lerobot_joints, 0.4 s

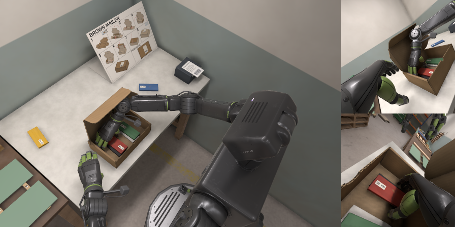R joints 54 8 -60 57 77 -63 -57, 537 37 817, 5 1 -100, 4 100 1, 78, tips 15 0 125, 21 92 125, 4 93 125, -13 93 122, -28 94 107. L joints 30 71 -52 121 39 -16 33, 459 191 945, 36 -35 -86, -73 48 -50, 77, tips 15 -1 125, 21 -93 125, 4 -93 125, -13 -94 121, -27 -93 108. Torso joints 451. Base. Camera 120 381 1883, 22 -52 -83, -82 -55 13
{"right_j1.pos": 54.5, "right_j2.pos": 8.0, "right_j3.pos": -59.6, "right_j4.pos": 56.6, "right_j5.pos": 76.9, "right_j6.pos": -62.6, "right_j7.pos": -57.1, "right_grip.pos": 81, "right_thumb_x.pos": 15.3, "right_thumb_y.pos": -0.2, "right_thumb_z.pos": 124.6, "right_index_x.pos": 20.6, "right_index_y.pos": 92.3, "right_index_z.pos": 124.9, "right_middle_x.pos": 4.0, "right_middle_y.pos": 92.7, "right_middle_z.pos": 125.3, "right_ring_x.pos": -12.9, "right_ring_y.pos": 93.0, "right_ring_z.pos": 122.0, "right_little_x.pos": -27.8, "right_little_y.pos": 94.1, "right_little_z.pos": 107.4, "left_j1.pos": 29.8, "left_j2.pos": 71.0, "left_j3.pos": -52.3, "left_j4.pos": 121.2, "left_j5.pos": 38.9, "left_j6.pos": -16.4, "left_j7.pos": 33.4, "left_grip.pos": 81, "left_thumb_x.pos": 14.7, "left_thumb_y.pos": -0.7, "left_thumb_z.pos": 124.7, "left_index_x.pos": 20.8, "left_index_y.pos": -93.3, "left_index_z.pos": 125.4, "left_middle_x.pos": 4.0, "left_middle_y.pos": -92.9, "left_middle_z.pos": 125.3, "left_ring_x.pos": -12.6, "left_ring_y.pos": -93.5, "left_ring_z.pos": 121.4, "left_little_x.pos": -27.2, "left_little_y.pos": -92.9, "left_little_z.pos": 107.9, "t1.pos": 451.0, "forward.pos": 0.0, "left.pos": 0.0, "turn_left.pos": 0.0}

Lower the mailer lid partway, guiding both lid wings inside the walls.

{"right_j1.pos": 52.4, "right_j2.pos": 10.1, "right_j3.pos": -59.4, "right_j4.pos": 60.7, "right_j5.pos": 76.5, "right_j6.pos": -61.3, "right_j7.pos": -56.3, "right_grip.pos": 60, "right_thumb_x.pos": 15.3, "right_thumb_y.pos": 12.2, "right_thumb_z.pos": 124.7, "right_index_x.pos": 20.6, "right_index_y.pos": 79.3, "right_index_z.pos": 125.9, "right_middle_x.pos": 4.3, "right_middle_y.pos": 80.7, "right_middle_z.pos": 125.3, "right_ring_x.pos": -12.8, "right_ring_y.pos": 82.0, "right_ring_z.pos": 122.0, "right_little_x.pos": -27.8, "right_little_y.pos": 83.1, "right_little_z.pos": 109.4, "left_j1.pos": 36.9, "left_j2.pos": 72.3, "left_j3.pos": -56.7, "left_j4.pos": 121.8, "left_j5.pos": 46.9, "left_j6.pos": -18.7, "left_j7.pos": 29.5, "left_grip.pos": 63, "left_thumb_x.pos": 14.7, "left_thumb_y.pos": -10.8, "left_thumb_z.pos": 124.7, "left_index_x.pos": 20.8, "left_index_y.pos": -80.9, "left_index_z.pos": 125.4, "left_middle_x.pos": 4.0, "left_middle_y.pos": -80.9, "left_middle_z.pos": 125.3, "left_ring_x.pos": -12.6, "left_ring_y.pos": -81.5, "left_ring_z.pos": 121.4, "left_little_x.pos": -27.2, "left_little_y.pos": -81.9, "left_little_z.pos": 108.9, "t1.pos": 450.7, "forward.pos": -0.1, "left.pos": 0.0, "turn_left.pos": 0.0}
